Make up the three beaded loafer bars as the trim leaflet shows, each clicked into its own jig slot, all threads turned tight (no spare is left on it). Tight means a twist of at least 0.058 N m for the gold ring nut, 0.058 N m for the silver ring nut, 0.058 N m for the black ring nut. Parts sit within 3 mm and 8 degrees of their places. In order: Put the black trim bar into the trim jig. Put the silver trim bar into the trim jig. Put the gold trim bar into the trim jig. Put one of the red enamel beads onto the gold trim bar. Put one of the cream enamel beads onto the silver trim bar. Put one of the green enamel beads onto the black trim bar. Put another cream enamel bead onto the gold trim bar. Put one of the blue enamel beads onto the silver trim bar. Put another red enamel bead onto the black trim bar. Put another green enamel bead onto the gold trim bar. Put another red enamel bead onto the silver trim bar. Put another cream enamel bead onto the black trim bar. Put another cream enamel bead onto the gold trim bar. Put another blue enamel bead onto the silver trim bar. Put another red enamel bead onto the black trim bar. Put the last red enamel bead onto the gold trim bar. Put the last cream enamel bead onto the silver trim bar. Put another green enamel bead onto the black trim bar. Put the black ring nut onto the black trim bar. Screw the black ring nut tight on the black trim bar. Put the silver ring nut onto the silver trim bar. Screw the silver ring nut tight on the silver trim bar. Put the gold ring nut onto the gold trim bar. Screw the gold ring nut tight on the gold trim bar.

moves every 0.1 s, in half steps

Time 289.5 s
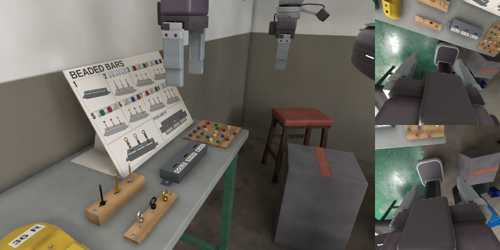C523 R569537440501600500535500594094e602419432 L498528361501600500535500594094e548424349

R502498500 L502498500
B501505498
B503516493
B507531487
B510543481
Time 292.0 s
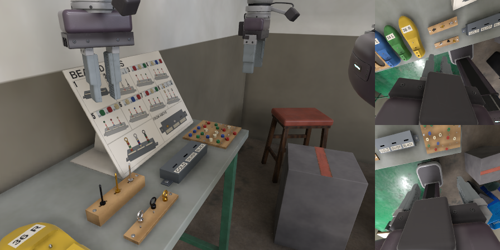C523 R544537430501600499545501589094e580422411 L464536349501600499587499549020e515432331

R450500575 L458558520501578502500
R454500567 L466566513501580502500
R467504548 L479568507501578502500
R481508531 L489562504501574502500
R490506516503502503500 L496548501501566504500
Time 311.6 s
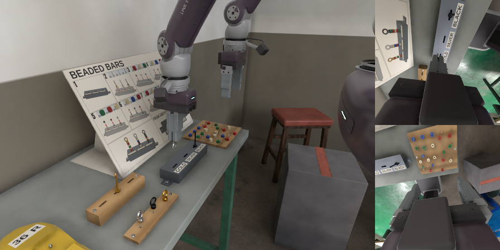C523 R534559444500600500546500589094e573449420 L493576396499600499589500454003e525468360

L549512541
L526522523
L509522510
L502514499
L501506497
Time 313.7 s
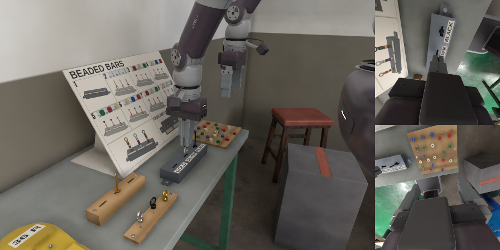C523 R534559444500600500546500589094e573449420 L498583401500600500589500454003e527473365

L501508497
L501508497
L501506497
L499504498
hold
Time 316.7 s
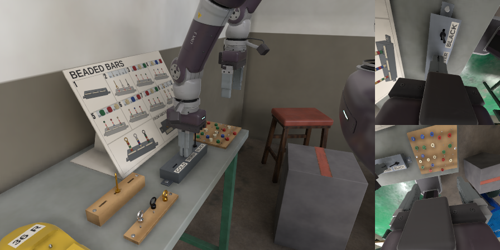C523 R534559444500600500546500589094e573449420 L498591401500600500589500454003e525480367

hold
hold
hold
hold
hold
L501500496501500502517
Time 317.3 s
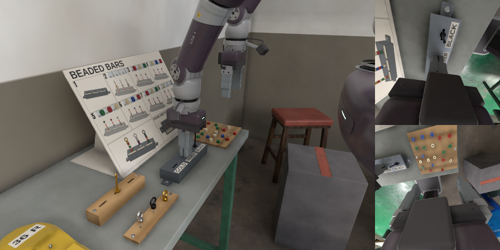C523 R534559444500600500546500589094e573449420 L498591401500600500589500454003e526479367

hold
hold
hold
L502488499
L502470499
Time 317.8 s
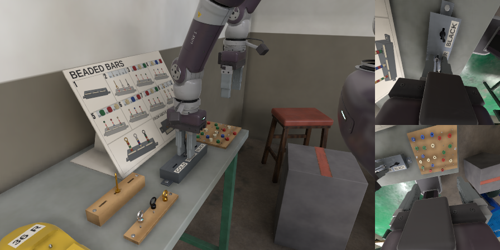C523 R534559444500600500546500589094e573449420 L498591401499600500589500454020e526478367

L501454497
L501440497
L495442491
L485456480
L470472465
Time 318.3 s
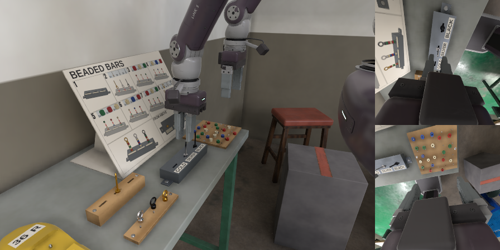C523 R534559444500600500546500589094e573449420 L496578399499600500589501454020e527468363

L457480451
L447486439
L441490433
L438492431
L438494431
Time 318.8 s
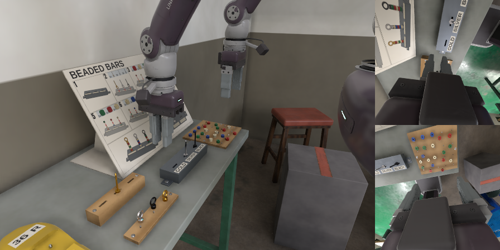C523 R534559444500600500546500589094e573449420 L482574383500600500589500454020e519466353

L438496431
L438498431
L441502435
L445504440
L458508453
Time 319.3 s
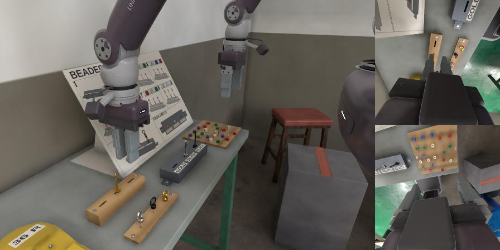C523 R534559444500600500546500589094e573449420 L465574365500600500589500454020e510468342

L473514469
L486516483
L496510495
L502504499
hold
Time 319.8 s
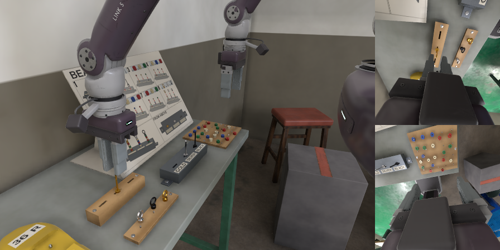C523 R534559444500600500546500589094e573449420 L461578361500600500589500454020e507471340

hold
hold
hold
L501510502
L499522503
L498536501
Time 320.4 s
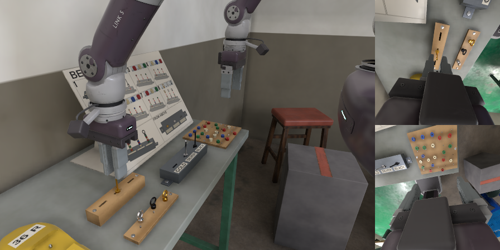C523 R534559444500600500546500589094e573449420 L461581361500600500589500454020e507474340

L500544500
L502538499
L502530499
L502518499
L502506499
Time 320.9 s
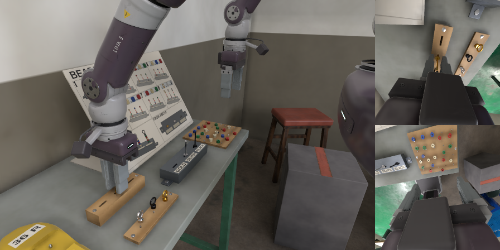C523 R534559444500600500546500589094e573449420 L461590361500600500589500454020e504481341

hold
hold
hold
L502500499500500500480
hold
hold
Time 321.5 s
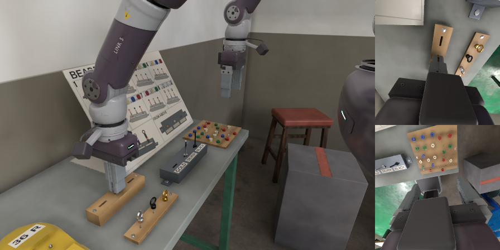C523 R534559444500600500546500589094e573449420 L461590361500600500589500454003e504481341

hold
L501492497
L501482497
L502472499
L502464499
L508462504
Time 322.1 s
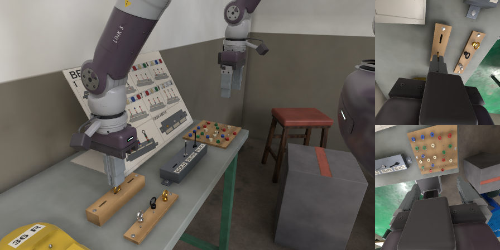C523 R534559444500600500546500589094e573449420 L461585361499600500589501454003e505477341

L514464510
L530466522
L545472536
L557480547
L566486555
